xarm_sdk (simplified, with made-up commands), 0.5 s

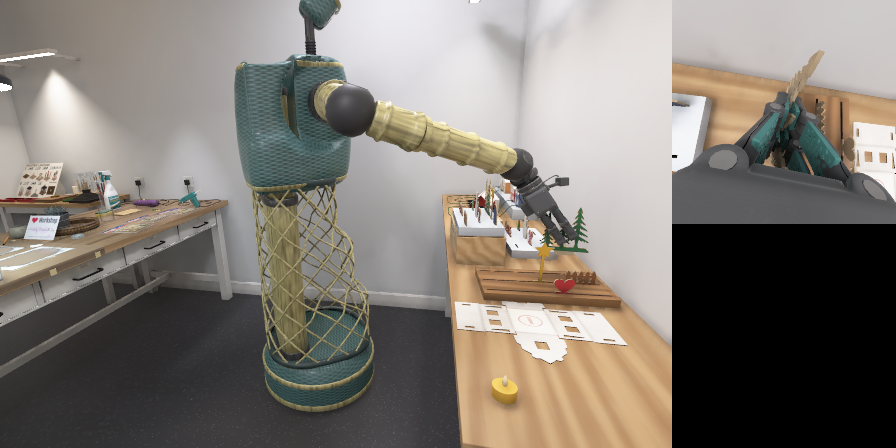R 501 -868 123, 44 -38 -82, -66 -75 0, 2. Base. Camera -344 -1543 434, 28 92 -27, 95 -31 -5
arm.set_servo_cartesian([501.4, -867.7, 123.2, -179.7, -35.3, -41.2])
arm.set_gripper_position(19)
base.move(0.0, 0.0, 0.0)

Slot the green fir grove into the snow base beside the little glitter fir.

arm.set_servo_cartesian([553.6, -795.8, 156.5, -179.7, -35.0, -62.8])
arm.set_gripper_position(0)
base.move(0.0, 0.1, 0.0)
